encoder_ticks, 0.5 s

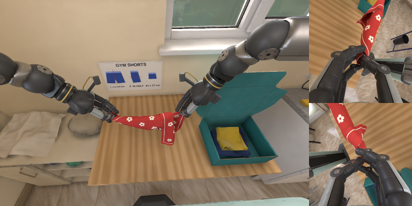R joints 136 52 -127 129 -48 27 -164, 426 -134 331, 0 42 -91, 92 -36 -17, 0, tips 0 -2 144, 23 -2 144, 0 13 149, -23 0 145. L joints 129 66 -124 129 -43 29 -169, 426 140 329, 0 -64 -77, -89 -35 29, 0, tips 0 2 144, 23 1 144, 0 -12 150, -23 3 144. Torso joints 836. Base. Camera 133 -4 720, 66 -4 -75, -6 -100 0
3599,2641,603,3518,1506,2359,182,0,0,-2,144,23,-2,144,0,13,149,-23,0,145,3511,2803,633,3516,1559,2376,122,0,0,2,144,23,1,144,0,-12,150,-23,3,144,836,0,0,2048

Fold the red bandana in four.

3547,2683,594,3530,1553,2309,192,0,0,4,140,23,-1,144,0,0,144,-23,0,145,3529,2807,655,3509,1550,2409,132,0,0,-6,140,23,2,144,0,4,144,-23,3,144,836,0,0,2048
